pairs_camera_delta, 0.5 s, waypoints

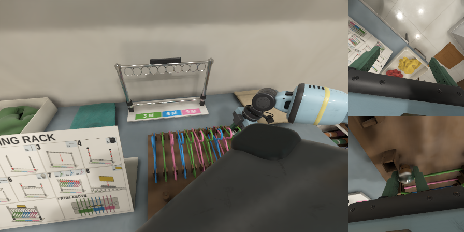R 271 83 617, -25 68 68, 13 73 -68, 32. L -467 196 -81, 0 68 73, -80 44 -41, 110. Base. Head -37 47. Camera 536, 0 -68 -73

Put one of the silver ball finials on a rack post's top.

R: position x=+0 y=-13 z=-12 rotation rx=-0.1 ry=+0.0 rz=+0.0 grip=-11 | L: position x=+0 y=+0 z=+0
